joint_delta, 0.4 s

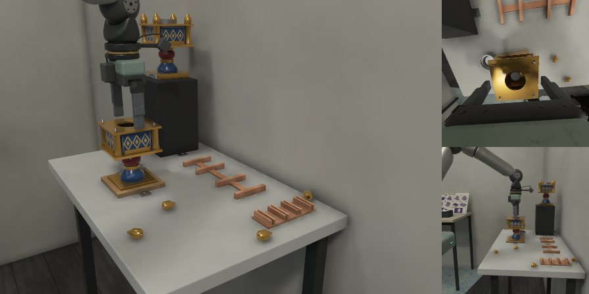R joints -30 24 -14 98 6 59 16, 522 172 156, 1 0 -100, -3 -100 0, 110. Torso joints 499. Base. Camera 230 -583 357, 55 77 -32, 82 -57 1

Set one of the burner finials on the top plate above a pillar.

R499491499489497519502500 B500500500
